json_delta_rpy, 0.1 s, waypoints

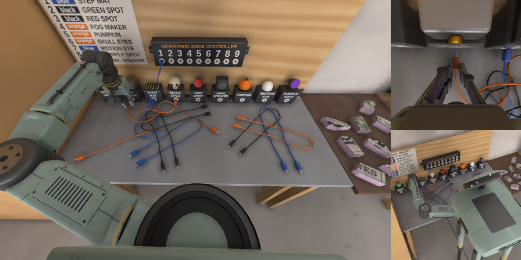R 765 335 41, 25 1 -97, 2 -100 0, 13. Base. Head 1 53. Camera 230 2 542, 60 1 -80, 2 -100 0

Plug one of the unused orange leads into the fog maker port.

{"arm": {"position": {"x": 12.0, "y": 0.8, "z": 1.2}, "rotation": {"roll": -0.4, "pitch": 0.0, "yaw": -0.5}, "grip": 0.00}, "base": {"forward": -0.3, "left": -0.4, "turn_left": 0.0}, "head": {"pan": -0.2, "tilt": -0.2}}
